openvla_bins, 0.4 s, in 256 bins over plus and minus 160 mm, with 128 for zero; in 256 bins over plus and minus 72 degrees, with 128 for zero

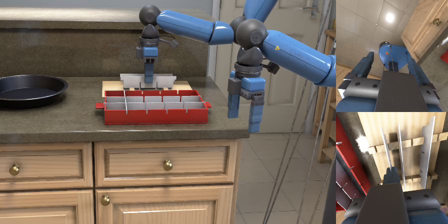R -69 -116 1596, -4 94 35, -13 -35 93, 2. L 195 21 1165, -3 94 35, -37 -34 86, 94. Base. Camera 507, 3 -94 -35

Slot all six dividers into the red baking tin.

129 110 99 129 109 120 0 128 128 128 128 128 128 255 128 128 128
